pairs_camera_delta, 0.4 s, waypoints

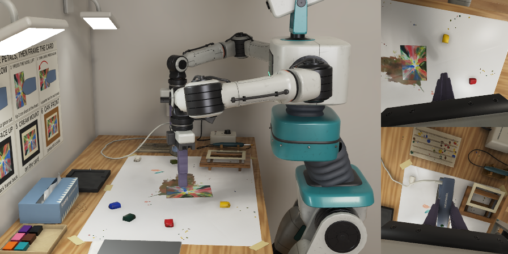R -46 20 1953, 1 97 24, 100 -1 3, 29. L -23 165 1549, 1 97 25, 23 24 -94, 0. Base. Camera 617, -1 -97 -24

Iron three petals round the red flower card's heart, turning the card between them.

R: position x=-3 y=-8 z=+19 rotation rx=+0.4 ry=+0.0 rz=+0.1 grip=-29 | L: position x=+54 y=+20 z=+52 rotation rx=+0.1 ry=+9.9 rz=+2.5 | base forward=+0 left=+0 turn_left=+0.0
